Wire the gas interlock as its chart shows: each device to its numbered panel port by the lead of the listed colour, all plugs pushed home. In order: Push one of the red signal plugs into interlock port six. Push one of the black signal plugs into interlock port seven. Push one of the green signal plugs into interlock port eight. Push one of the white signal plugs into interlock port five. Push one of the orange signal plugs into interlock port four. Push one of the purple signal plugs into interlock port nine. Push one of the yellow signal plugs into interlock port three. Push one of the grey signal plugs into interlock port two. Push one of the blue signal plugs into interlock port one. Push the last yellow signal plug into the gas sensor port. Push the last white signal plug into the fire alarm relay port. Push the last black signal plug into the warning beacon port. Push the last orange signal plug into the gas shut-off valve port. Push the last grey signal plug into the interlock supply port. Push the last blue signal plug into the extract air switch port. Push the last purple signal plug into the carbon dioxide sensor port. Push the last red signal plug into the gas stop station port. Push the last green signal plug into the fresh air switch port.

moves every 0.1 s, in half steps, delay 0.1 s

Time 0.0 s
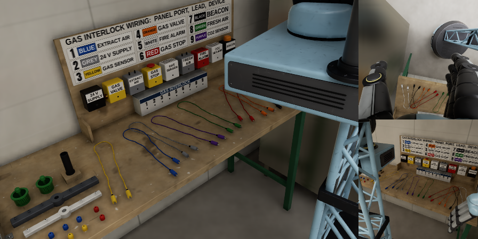C531 R689613506500600500435500424152t500408676i530590678m500590678r470590678e636441493

hold
Ri500503499r500503499
Ri500513494r500513494
Ri500520490r500520490
Ri500528482r500528482
Ri500522485r500522485
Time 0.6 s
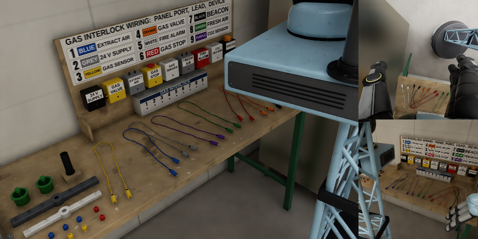C531 R689613506500600500434500424152t500408676i530605672m500590678r470605672e636441493

Ri500515489r500515489
Ri500508494r500508494
hold
hold
R486500500500494500500t500504500m500497500
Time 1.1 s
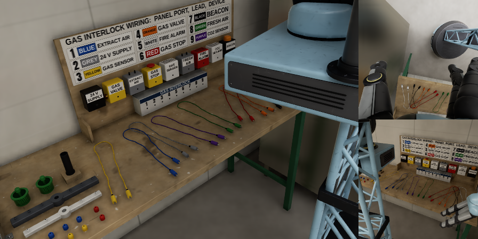C531 R689613506500600500434500424152t500407676i530624657m500590678r470624657e636441493

R466500498500486500500t500507500m500493500
R439500497498476502500t500510500m500490500
R415500498497466504500t500511500m500489500
R395500499495456505500t500510499m500490499
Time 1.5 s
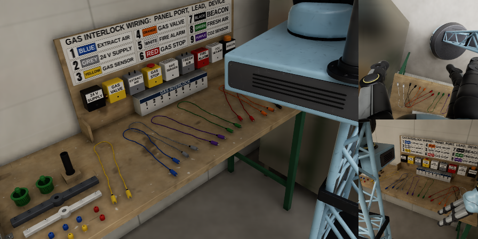C531 R682613505500600500442500418146t500414676i530623658m500583679r470623658e634439492

R381502498495450505500t500508499m500490499
R373502497493448507500t500507499m500490499
R373500497489446509500t500506500m500489500e440488519
R373502497489446509500t500507500m500489500
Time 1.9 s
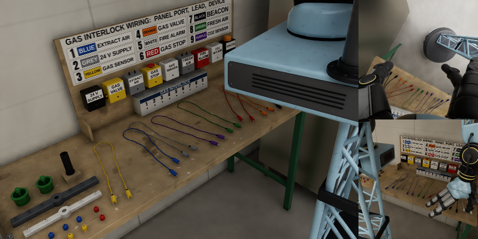C531 R658613505497600495474495404122t500425676i530623658m500570678r470623658e624434493

R371502500489448511500t500507500m500488500
R371502498491448511500t500508500m500488500
R371502498495448509500t500509500m500488500
R371502498497448508500t500509500m500488498
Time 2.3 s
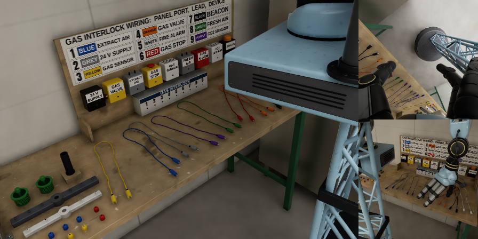C531 R631613504494599486514487402101t500432676i530623658m500556678r470623658e610433498

R373500497499446508500t500509500m500488492
R371500498501446508500t500509500m500488487
R373502495505448505500t500509500m500489485
R376502495507450505500t500509500m500490490
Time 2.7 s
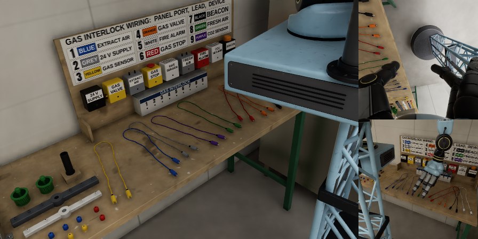C531 R603614504496599483551488415076t500441676i530623658m500540671r470623658e594431501

R383500498506452503500t500510497m500490495e431494498
R387500498506454503500t500511491m500490498e425496495
R387502498506454501500t500512487m500490499e417498494
R389502495504454500500t500511484m500494499e412500491
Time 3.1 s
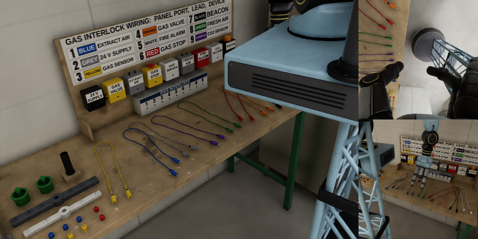C531 R578614503499599487579492439052t500453673i530623658m500528661r470623658e577430500

R395500499502456500500t500510489m500495500e414500486
R405500498502460500500t500509494e417502482
R421500500502468500500t500507498e431502482
R439500499500476500500t500506500e450504486
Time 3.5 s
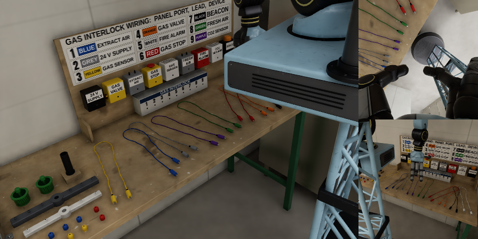C531 R556614502504599489594493467031t500466658i530623658m500521660r470623658e558430497

R466500500498486502500t500505501e475502493
Rt500506501e494502499
Rt500505500
R502500500t500502500
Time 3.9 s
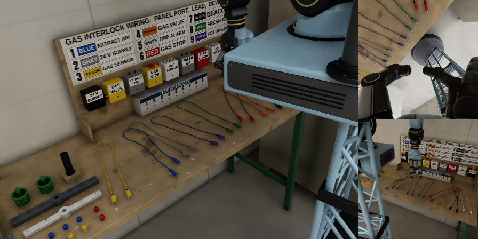C531 R547614502505599490597493478024t500473658i530623658m500520660r470623658e550431495

Rt500501499i500500499m500496498r500500499
Rt500502500i500501499m500499500r500501499 B500500497
Rt500501499m500497499 B500500492
Rt500502500i500505496m500502501r500505496 B500500485
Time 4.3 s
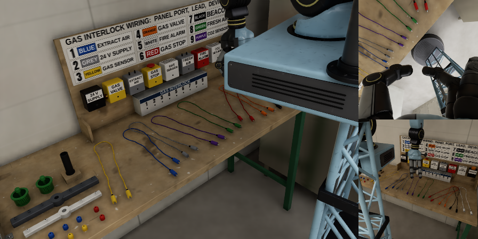C531 R547614502505599490597493478019t500476658i530621660m500518659r470621660e551431496

B500500478
Ri500502498r500502498 B500500472
B500500466
R502500500 B500500460
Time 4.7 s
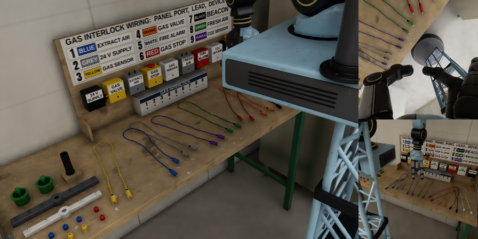C531 R553614505504599489596493472019t500477658i530625657m500520660r470625657e556431498

B500500454
B500500448
B500500443
B500500439
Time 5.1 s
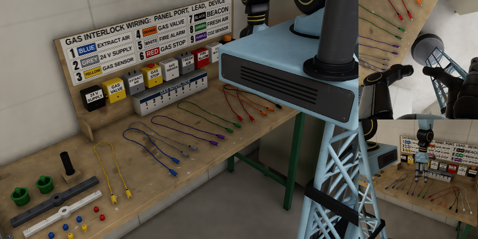C531 R566614509502599489591493460019t500477658i530624657m500520660r470624657e568431502

B500500435
R502500502 B500500431
B500500427
B500500424
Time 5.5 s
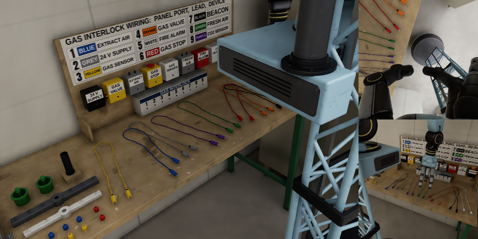C531 R586614512500599489582493443019t500477658i530624657m500520660r470624657e586431505

B500500422
B500500420
R500500498500502498500 B500500418
B500500417
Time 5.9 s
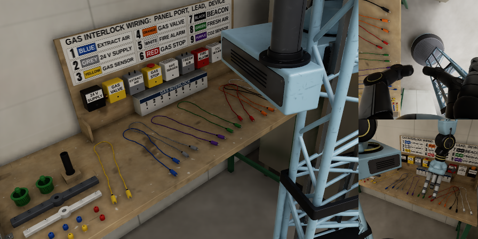C531 R609614511498599489567493426019t500477658i530624657m500520660r470624657e608431504

R500500500500500500500 B500500417
B500500418
B500500419
B500500419
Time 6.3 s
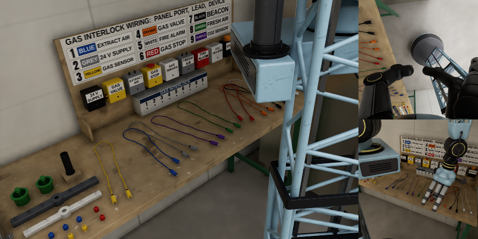C531 R633615504495599489547493412019t500477658i530624657m500520660r470624657e630431497

B500500421
B500500424
B500500427
B500500429
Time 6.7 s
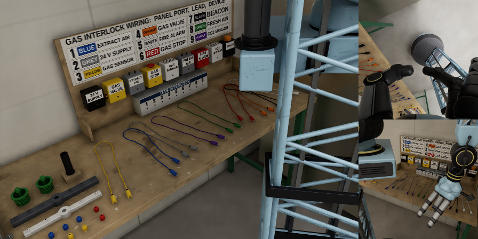C531 R654615492493599491525493403019t500477658i530624657m500520660r470624657e649431486

R498498500 B500500433
B500500438
B500500442
B500500447
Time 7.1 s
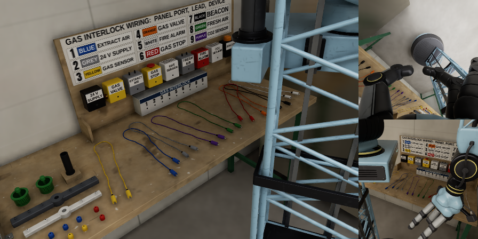C531 R669614478491599492505493400019t500477658i530624657m500520660r470624657e663431473

B500500453
B500500458
R498500502 B500500464
B500500470
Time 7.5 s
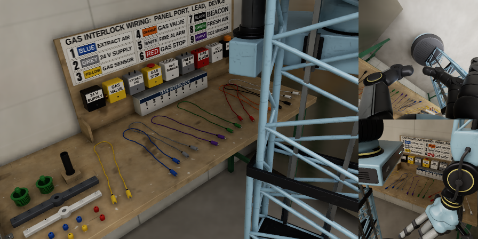C531 R678614466490599494491493401019t500477658i530624657m500520660r470624657e671431462

B500500477
B500500483
B500500490
B501500497
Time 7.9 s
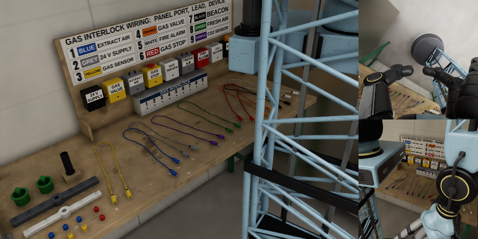C531 R682614460490599495484493402019t500477658i530624657m500520660r470624657e675431457

B507500509
B518500525
R501502506 B531501542
R501502508 B540502555
